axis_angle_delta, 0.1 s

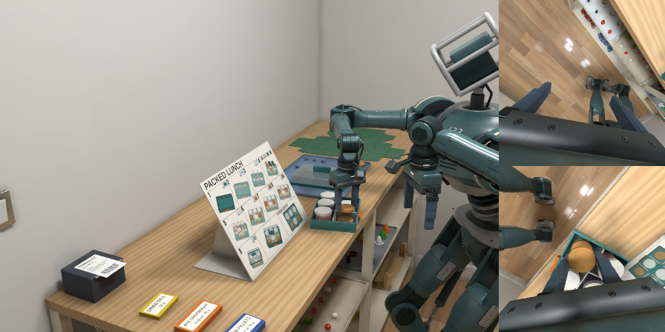R 401 -51 81, 1 -1 -100, 94 35 1, 51. L 337 328 220, 0 0 -100, 0 -100 0, 110. Base. Camera 841 1389 751, -8 -94 -34, -99 10 -3

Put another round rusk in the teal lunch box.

right position: 0.0 -0.1 -1.2; rotation: 0.59 -0.63 0.50 0.1; gripper: 4.9
base: 0.0 0.0 0.0
